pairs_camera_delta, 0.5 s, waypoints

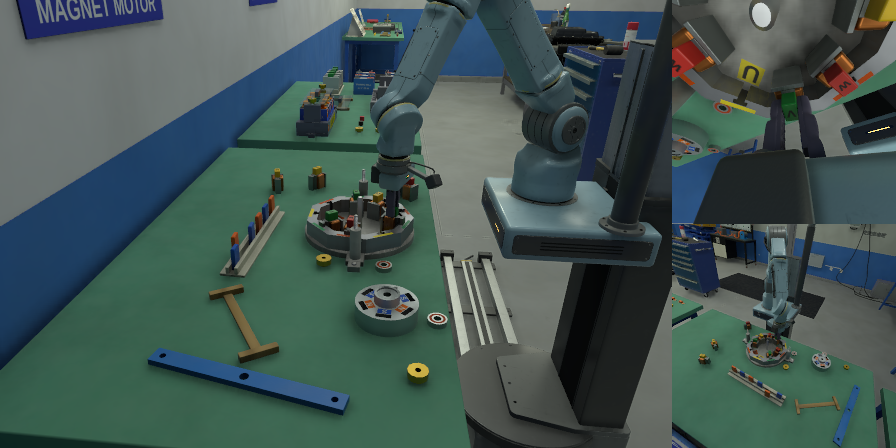R 116 -29 1056, 0 91 42, 44 -38 82, 13. Base. Camera 498, 1 -90 -43

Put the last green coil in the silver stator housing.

position x=+0 y=+5 z=+2 rotation rx=+0.1 ry=+0.0 rz=+0.1 grip=-13
